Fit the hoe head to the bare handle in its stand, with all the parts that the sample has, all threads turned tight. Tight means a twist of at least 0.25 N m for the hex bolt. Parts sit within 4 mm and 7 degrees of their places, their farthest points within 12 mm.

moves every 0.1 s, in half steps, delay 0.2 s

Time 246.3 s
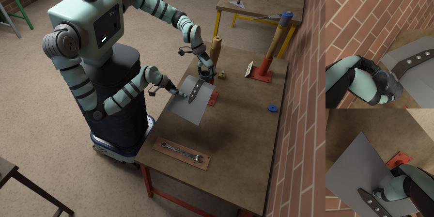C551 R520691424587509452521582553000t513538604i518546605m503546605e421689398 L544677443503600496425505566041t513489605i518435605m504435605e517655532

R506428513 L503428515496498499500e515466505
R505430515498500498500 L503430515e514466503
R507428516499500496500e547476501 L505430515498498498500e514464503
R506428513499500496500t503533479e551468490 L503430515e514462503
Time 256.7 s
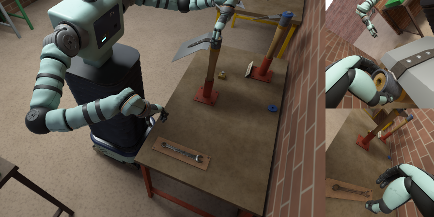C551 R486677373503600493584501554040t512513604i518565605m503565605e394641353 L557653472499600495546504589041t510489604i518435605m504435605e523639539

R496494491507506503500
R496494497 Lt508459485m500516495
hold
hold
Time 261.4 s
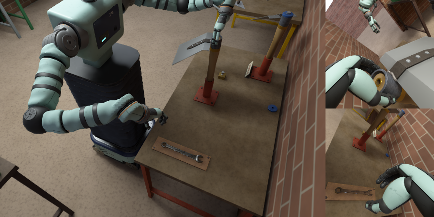C551 R485676370500600500587500549040t512513604i518565605m503565605e394640353 L557654472499600496536504593047t514493604i518433605m504434605e522642541

Lt499510500i500487500m500486500
Lt499506500i500493500m500492500
Lt499502501
hold
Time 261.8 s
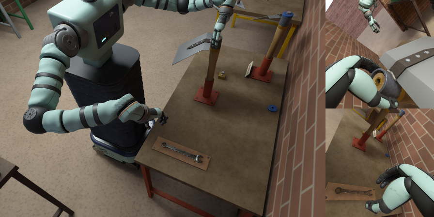C551 R485676370500600500587500549040t512513604i518565605m503565605e394640353 L557654472499600496536504593071t513503604i518419605m504419605e522642541

Lt500499500
hold
hold
L498496502
L498486502
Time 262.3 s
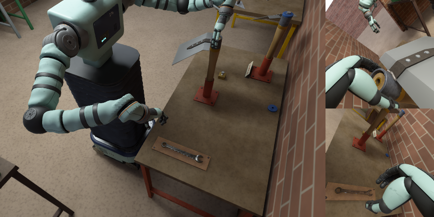C551 R485676370500600500587500549040t512513604i518565605m503565605e394640353 L557654472499600496536504593072t513503604i518418605m504418605e522642541

L498470502
L500452510500496498500
L506436522500492498500
L516446542500484498500
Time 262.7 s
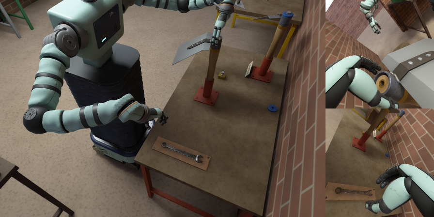C551 R485676370500600500587500549040t512513604i518565605m503565605e394640353 L557650472500600496536504593072t513503604i518418605m504418605e522640540

L528472567503474494500
L531488579503468493500
L531494579501468494500e486506552
L527498572501468494500
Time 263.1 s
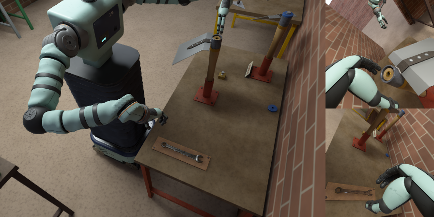C551 R485676370500600500587500549040t512513604i518565605m503565605e394640353 L563641485504600498518501598072t513503604i518418605m504418605e522634551

L522502565503468493500
L517502560503466493500
L512502555503466494500
L510504553503468494500
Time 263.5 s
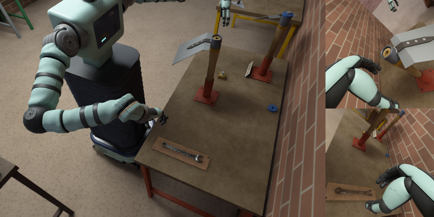C551 R485676370500600500587500549040t512513604i518565605m503565605e394640353 L568641501509600501492500600072t513503604i518418605m504418605e517635563

L508506551503468493500
L507506550503468493500e479510535
L507506548503468494500
L507506546503466494500
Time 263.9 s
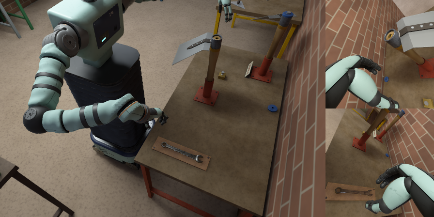C551 R485676370500600500587500549040t512513604i518565605m503565605e394641353 L571643512513599506467499595072t513503604i518418605m504418605e512636572

L505506548503466493500
L505506546503468493500
L506506544503470494500
L504506540501474494500
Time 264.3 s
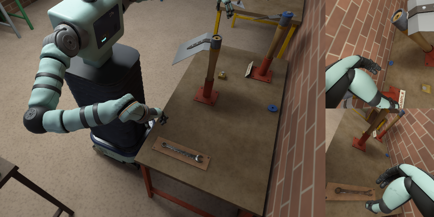C551 R485676370500600500587500549040t512513604i518565605m503565605e394641353 L573645523516598512444499583072t513503604i518418605m504418605e507637580

L504504531501478494500
L504500523503482496500e493504507
L501500516502488498500
L498500510
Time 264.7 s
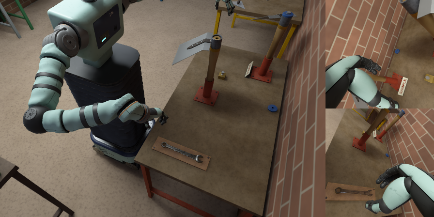C551 R485676370500600500587500549040t512513604i518565605m503565605e394641353 L574646530517597516430500572072t513503604i518418605m504418605e503636584

L497498506500498500500
hold
hold
B500501499
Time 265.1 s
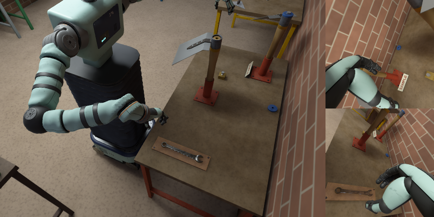C551 R485676370500600500587500549040t512513604i518565605m503565605e394641353 L574647531517597517428500570072t513503604i518418605m504418605e503637585

B499505493
B496514482
L499498504 B494524470
B492532458
B491540448
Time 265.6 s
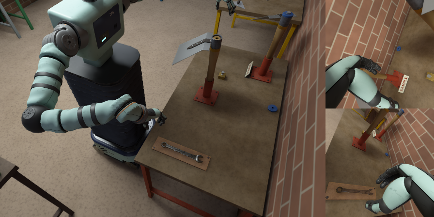C551 R481677371500600501589500546040t512513604i518565605m503565605e388640360 L576646528517597517431500573072t513503604i518418605m504418605e509637586

R501496506500500500500 B489546440
B489551434
B488555429
B488558426
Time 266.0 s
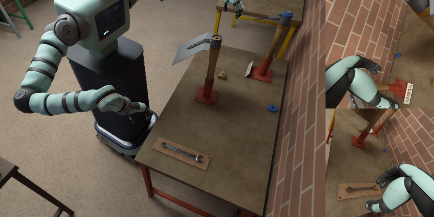C551 R466676380500600500595500530040t512513604i518565605m503565605e371641386 L586647519520597513444500583072t513503604i518418605m504418605e531637586

B488558425
B488557426
B489555430
B489551435
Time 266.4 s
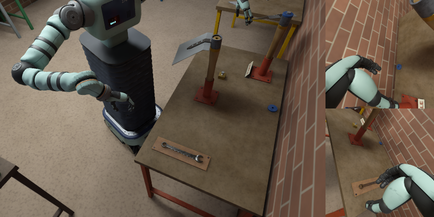C551 R448676395500600500600500507040t512513604i518565605m503565605e356641422 L596647503522597508465500594072t513503604i518418605m504418605e558637580

B490544443
B491537451
B493530461
B495522472
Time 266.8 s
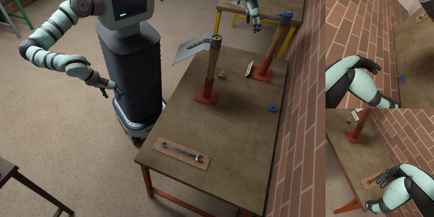C551 R437676410500600500599500490040t512513604i518565605m503565605e352641447 L602647490523597504482500598072t513503604i518418605m504418605e574637574

B497512484
hold
hold
hold
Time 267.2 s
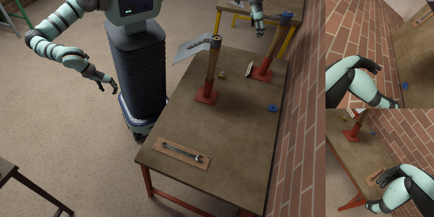C551 R432676418500600500598500481040t512513604i518565605m503565605e351641463 L604647482523597502491500600072t513503604i518418605m504418605e584636568

hold
hold
hold
hold
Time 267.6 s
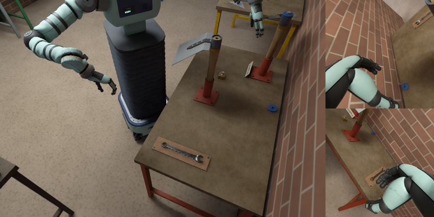C551 R431677417500600500598500481040t512513604i518565605m503565605e350641463 L603647482524597502491500600072t513503604i518418605m504418605e584637569

hold
hold
R498500502 L498498502
R500508502e501504496 L500508502e503494505
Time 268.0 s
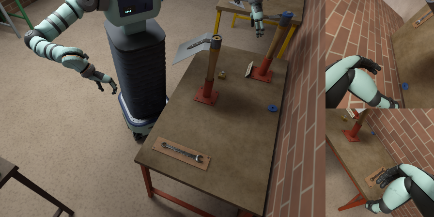C551 R432676417500600500598500481040t512513604i518565605m503565605e351641463 L604647482524597502491500600072t513503604i518418605m504418605e584637569

R500520502e499510494 L500520502e506494511
R500530502e498522491 L500532500e508502510
R500540500502500500500e498530491 L500540500e508510510
R500548500e498536491 L500548500502500500500e506516509
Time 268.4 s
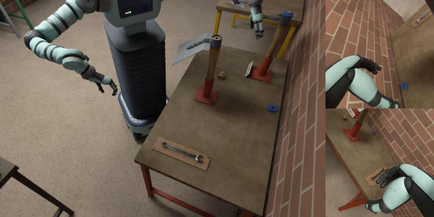C551 R432680417500600500598500481040t512513604i518565605m503565605e350643462 L604650482524597502491500600072t513503604i518418605m504418605e585636571

R498548500e497536493 L500548502e505518507
R498542502e497534493 L499542504e505520507
R499532504e498530491 L497532504e504518503
R499534504e498530491 L498534502e504520503
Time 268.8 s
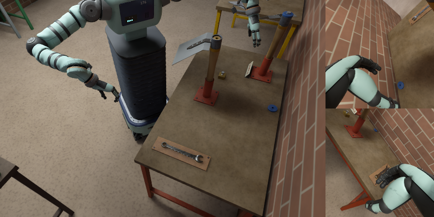C551 R432692417500600502598501481040t512513604i518565605m503565605e349651461 L604662481524597503491499600072t513503604i518418605m504418605e586640574

R498538502e498532491 L500538502500500502500e504520503
R498540500e498534491 L500538502e502522502
R500536500e498530489 L500536502e502520500
R498538502e498530489 L499538504e502522500
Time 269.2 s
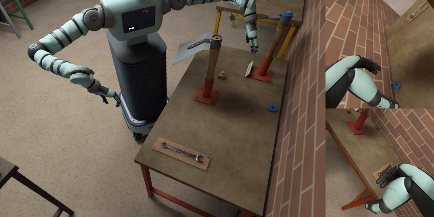C551 R432701417500600501598501481040t512513604i518565605m503565605e348658459 L604671481523597503491499600072t513503604i518418605m504418605e587644575

R500542502e498534491 L497542504e502530500
R500536502e500530492 L498536502e503538496
R498530502e500524492 L498532502e503544494
R497532504e500524492 L497534504e505556493
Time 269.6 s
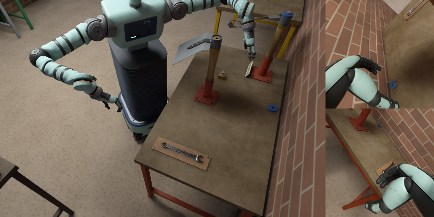C551 R432710417500600501598501481040t512513604i518565605m503565605e347664458 L604681481523597503491499600072t513503604i518418605m504418605e587651575

R499536504e500522492 L499534504e505564493
R498536502e502518492 L499534504e505564493
R498530502e502514492 L499530506e507562493
R497520504498500500500e503502496 L499518506498500498500e505550493
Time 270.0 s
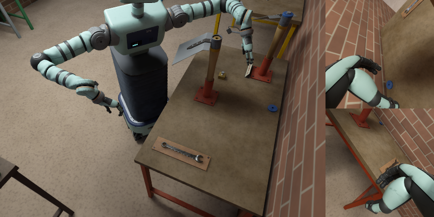C551 R432719417500600501598501481040t512513604i518565605m503565605e347667457 L604689481523597503491499600072t513503604i518418605m504418605e588666574

Re504498499 L497508506e505534493
Re502500500 L497498506e503514494
hold
R495496503
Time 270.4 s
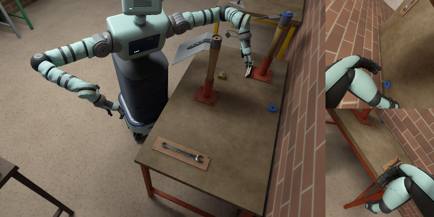C551 R432723417500600500598501481040t512513604i518565605m503565605e347666457 L604693482524597502491500600072t513503604i518418605m504418605e589674574

hold
hold
R498502502 L500504502
R498516500e501526496 L500518498e501510496
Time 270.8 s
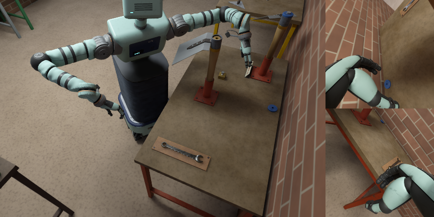C551 R432722417500600500598500481040t512513604i518565605m503565605e347666457 L603692482524597502491500600072t513503604i518418605m504418605e589674573

R498534502e499554494 L500534498502500500500e504532491
R500540500502500500500e497576493 L500538498e507552487
R498526502e494574497 L498524500e503544493
R497508506498500498500e496552501 L497506506498500500500e501526496
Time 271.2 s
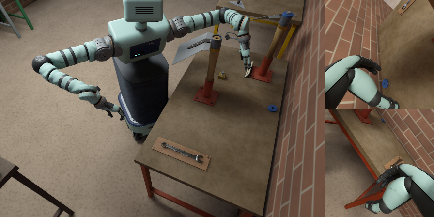C551 R432728417500600501598501481040t512513604i518565605m503565605e346676456 L604698482524597503491499600072t513503604i518418605m504418605e589681572

R497492506e498516502 L497490507
hold
R497498504
hold
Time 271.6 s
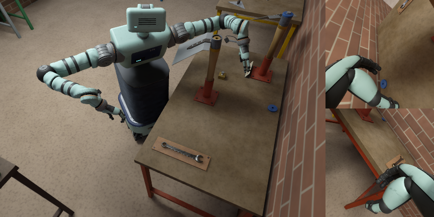C551 R432730417500600500598500481040t512513604i518565605m503565605e345684456 L603700482524597502491500600072t513503604i518418605m504418605e590685572

hold
Le503506494
Le502524488
Le506528481
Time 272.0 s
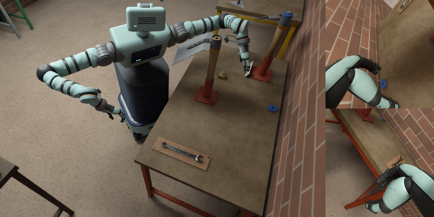C551 R432730417500600501598500481040t512513604i518565605m503565605e345684456 L604700482524597502491500600072t513503604i518418605m504418605e590686572

Re503496496 Le506528479
L502502498t500499500i500502500m500502500e506528481
L512510488e506522479
L523516478500502500500e506514479
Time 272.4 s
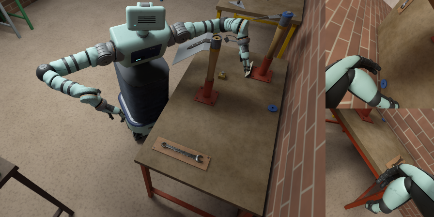C551 R432730417500600501598500481040t512513604i518565605m503565605e345684456 L604700482524597502491500600072t513503604i518418605m504418605e591693568

L533526468e507510475
L542534461500504500500
L545534460
L545534460498502500500
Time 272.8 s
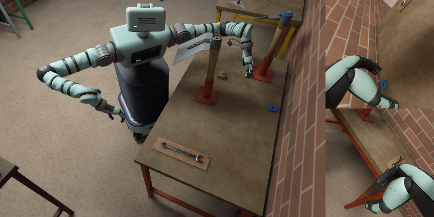C551 R432730417500600500598500481040t512513604i518565605m503565605e345684456 L610706476523597502492500600069t513502604i518420606m504420605e592694562

L543534457498504500500
L543534457498504500500e504528448
L545534458498504500500
L545536458
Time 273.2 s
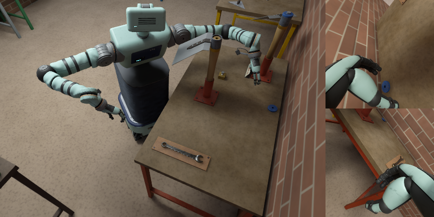C551 R432730417500600501598500481040t512513604i518565605m503565605e345684456 L620714466523597502495499600069t513502604i518420605m504420605e594697553

L545536458498502500500
L545534458498504498500
L543536457498504498500
L543538459
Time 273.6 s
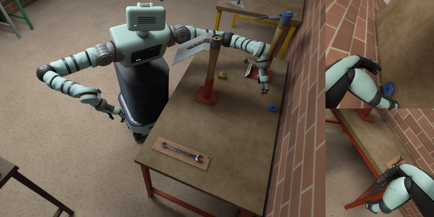C551 R432730417500600501598500481040t512513604i518565605m503565605e345684456 L630722456522598501498500600069t513502604i518420606m504420605e594703540

L544540464500502500500
L540544471
L532544480498502498500
L527540489
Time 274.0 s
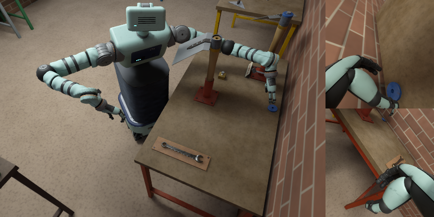C551 R432730417500600501598500481040t512513604i518565605m503565605e345684456 L640732447521598500500500600069t513502604i518420605m504420605e591706526

R497496504 L520530494
L511518496
L504506501
hold
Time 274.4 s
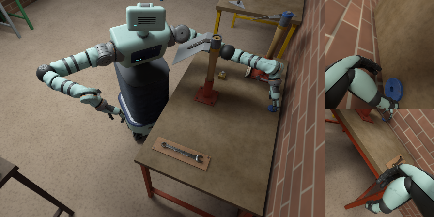C551 R432730417500600501598500481040t512513604i518565605m503565605e345684457 L646740445522598500501500600069t513502604i518420606m504420605e590707521

hold
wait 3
L497496504
hold
hold
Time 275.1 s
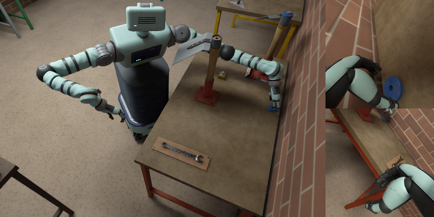C551 R432730417500600501598500481040t512513604i518565605m503565605e345684457 L646741444523597500501500600069t513502604i518420606m504420605e589707520

L504508503t500497500i500501500m500502500
L507518503t500495500i500502500
L506522503500498500500t501483501i499510501m500506500
L504524503t500497500i500501500m500501500
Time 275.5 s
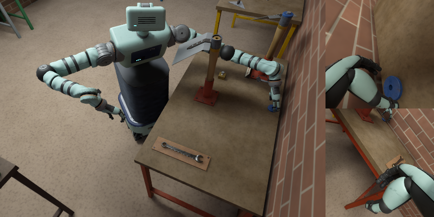C551 R432730417500600501598500481040t512513604i518565605m503565605e345684457 L647742445522597500501500600067t513500604i518421605m504421605e589707519

L502520502t500502500i500500499m500501501
L500512502i500497499m500499500
L498504502
hold
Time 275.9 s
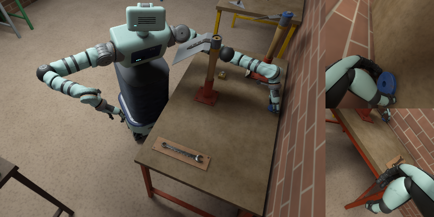C551 R432730417500600501598500481040t512513604i518565605m503565605e345684457 L648748445522597500500500600059t513495605i518424605m504423605e588709518

hold
hold
Lt500496500i500506500m500505500
hold
Lt500496500i500506500m500505500
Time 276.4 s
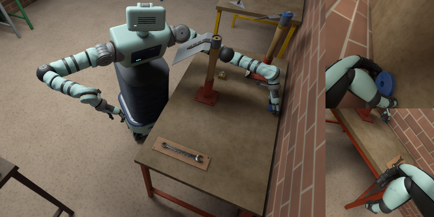C551 R432730417500600501598500481040t512513604i518565605m503565605e345684457 L648748445522597500500500600060t513497605i518424605m504424605e588709518

Lt500496500i500506500m500505500
Lt500496500i500505500m500505500
Lt500496500i500505500m500505500
Lt500501500i500502500m500505500
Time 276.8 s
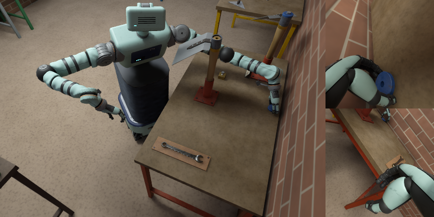C551 R432730417500600501598500481040t512513604i518565605m503565605e345684457 L648748445522597500500500600049t513492605i517431605m504431605e588709518

Lt500501500i500501500m499500500
Lt500491500i500505500m500501500
Lt501481498i500510499m500503499
Lt501476496i500514498m500507498
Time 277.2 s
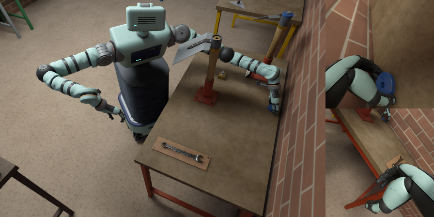C551 R432730417500600501598500481040t512513604i518565605m503565605e345684457 L648748445522597500500500600048t513493605i517432605m503433605e588709518

Lt501479496m500508498
Lt501478496i500516497m500510498
hold
hold
hold
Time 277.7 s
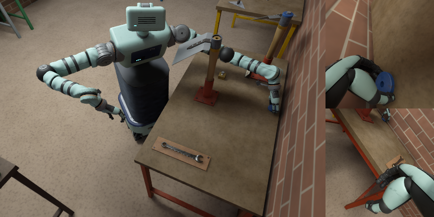C551 R432730417500600501598500481040t512513604i518565605m503565605e345684457 L648748445522597500500500600043t513489605i518434605m503433605e588709518

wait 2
L495480505
L490460508
L479438512
L468426520
L458428528
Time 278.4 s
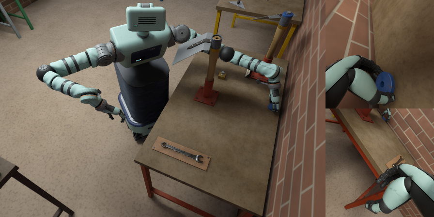C551 R432730417500600501598500481040t512513604i518565605m503565605e345684457 L647743445523597500500500600043t513489605i518434605m503433605e590708522

L449436533
L446438536
L446438538
L446438536
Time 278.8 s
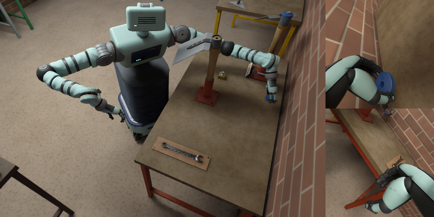C551 R432730417500600501598500481040t512513604i518565605m503565605e345684457 L637729451523597500500500600043t513489605i518434605m503433605e593705536

L446438536
L446440536
L446440538
L446438538
